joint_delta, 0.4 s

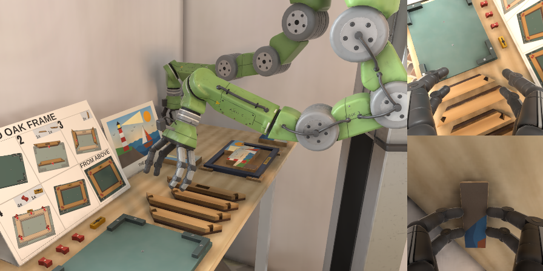R joints 43 39 24 23 148 104 -15, 506 -587 22, 1 0 -100, -49 87 0, 33, tips 18 -25 131, 18 24 130, -18 24 130, -18 -25 130. L joints -23 -34 85 59 116 117 -71, 502 132 133, 36 31 -88, 64 -77 0, 91, tips 18 54 147, 18 -53 147, -18 -54 147, -18 54 147. Torso joints 700. Base. Camera 445 1023 570, -4 -94 -34, -100 4 2

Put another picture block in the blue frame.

R500467589509455592455485t500518489i500471483m500471482r500529482 L500500500500500500500501t500499500i500500500m500500500r500500500 B500500500
